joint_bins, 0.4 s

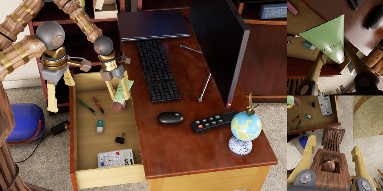R joints 138 -3 72 59 140 99 -121, 428 46 445, 0 0 -100, 0 -100 0, 100. L joints 149 51 13 107 125 32 -81, 500 344 187, 38 -25 -89, 90 -14 42, 45. Torso joints 211. Camera 871 -645 1208, -19 69 -70, 96 28 2

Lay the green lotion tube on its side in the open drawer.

128 128 128 129 128 127 128 255 101 159 134 118 155 129 121 101 129
